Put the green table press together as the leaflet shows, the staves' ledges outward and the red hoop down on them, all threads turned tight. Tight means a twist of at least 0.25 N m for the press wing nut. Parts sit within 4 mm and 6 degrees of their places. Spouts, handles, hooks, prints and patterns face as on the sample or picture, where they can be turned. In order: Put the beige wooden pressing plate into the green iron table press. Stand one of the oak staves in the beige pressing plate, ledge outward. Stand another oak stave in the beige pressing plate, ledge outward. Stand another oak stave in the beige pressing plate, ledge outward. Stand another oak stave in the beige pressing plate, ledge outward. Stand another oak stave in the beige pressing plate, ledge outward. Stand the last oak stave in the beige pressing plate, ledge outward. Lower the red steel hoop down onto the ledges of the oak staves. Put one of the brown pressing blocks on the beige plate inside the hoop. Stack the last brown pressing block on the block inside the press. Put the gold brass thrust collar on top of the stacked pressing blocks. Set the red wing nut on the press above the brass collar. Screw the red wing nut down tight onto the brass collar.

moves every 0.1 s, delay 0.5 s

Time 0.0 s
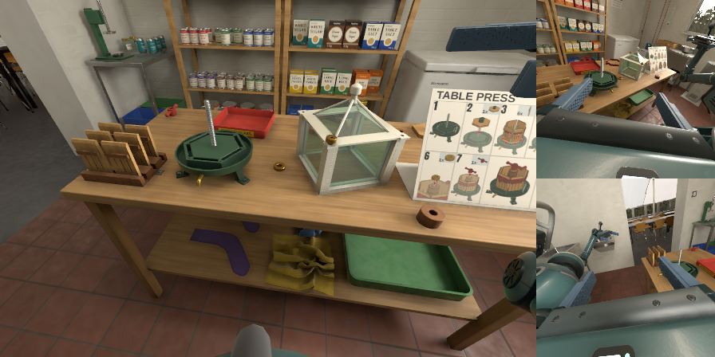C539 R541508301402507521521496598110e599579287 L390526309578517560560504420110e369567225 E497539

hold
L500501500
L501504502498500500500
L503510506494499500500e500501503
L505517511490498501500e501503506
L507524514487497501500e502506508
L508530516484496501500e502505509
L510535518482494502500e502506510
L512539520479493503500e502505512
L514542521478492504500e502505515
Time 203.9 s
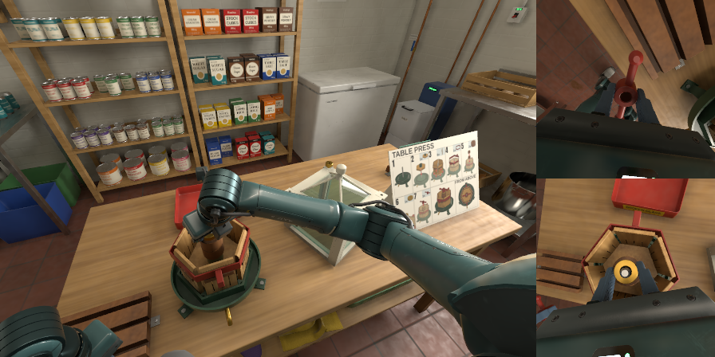C538 R462611338469589533574501567038e551583317 L425637274500600500547500588035e374575220 E480538

hold
hold
R499505500499500500518
R499502500
R499501500
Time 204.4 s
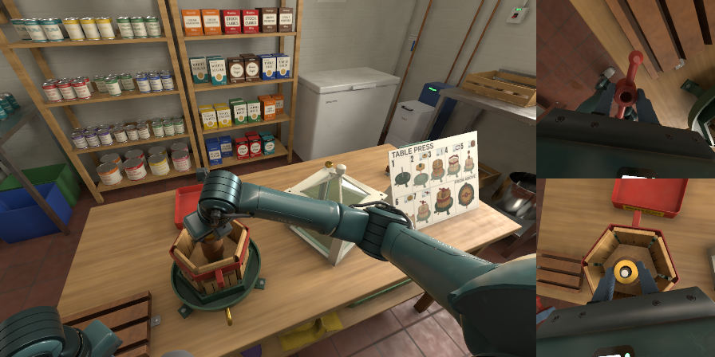C538 R462611338468589534574501567038e551583317 L425637274500600500547500588035e374575220 E480538

hold
hold
hold
hold
hold
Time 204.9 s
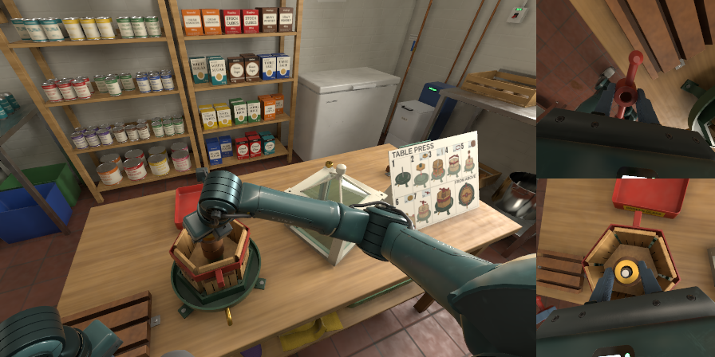C538 R462611338468589534574501567048e552583317 L425637274500600500547500588035e374575220 E480538

R503495498 L502490504500497500500
R507487495500500500504 L505480508500494500500
R512476494501497502500 L508472512500492500500
R519470495502494503500 L509469513500491500500
R525469498503489505500 L511462517500488500500
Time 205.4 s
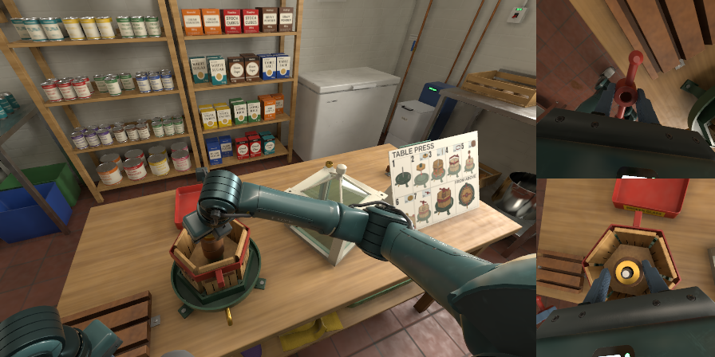C538 R462611338468589534574501567056e552583317 L425637274500600500547500588035e374575220 E480538

R529471503503486507500 L513458521500486500500
R530473505503484508500 L516456524500485500500e505487541
R531473505503483508500 L517456526500485500500e503473545
R531474505503483508500 L518458528500485500500e504465546
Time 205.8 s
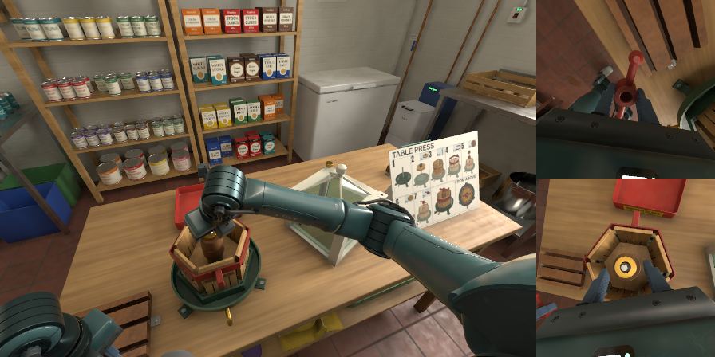C538 R465606336467588534573501568060e554581318 L426631277500600500540500592035e375575223 E480538

R531474505503483508500 L519461530500484499500e508462544
R531473504503483508500 L521464534500483499500e513462543
R531472504504484508500 L522468537500483500500e516463540
R531473504503484508500 L525476540500483500500e522468539
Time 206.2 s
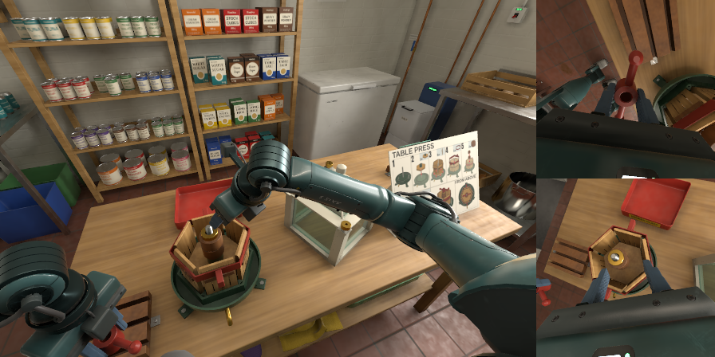C538 R476593337453583530559504581060e571577318 L432614285500600500522500598035e377573236 E480538

R532473504503483508500 L526483542501484500500
R532473503503483508500 L527491544501485500500
R531473502503483508500 L527497544501485500500
R529474502503484508500 L528503544500485500500
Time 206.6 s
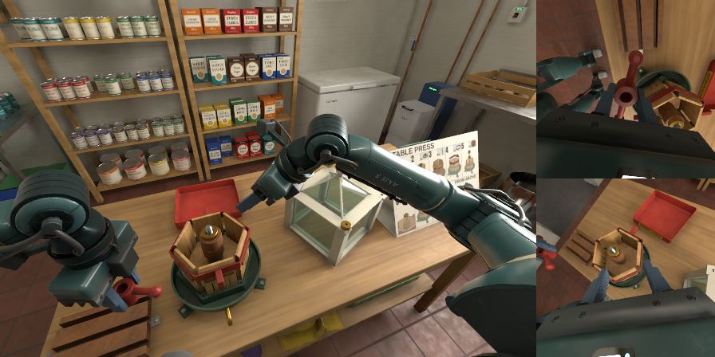C538 R489582339438576520537506593060e590571312 L440598298500600500499500600035e380558255 E480538

R527477502503485508500 L526506543501485500500
R520483501502489506500 L522511536501487500500
R513489500502493503500 L516513526501490499500
R506494500501496501500 L509511515501494499500
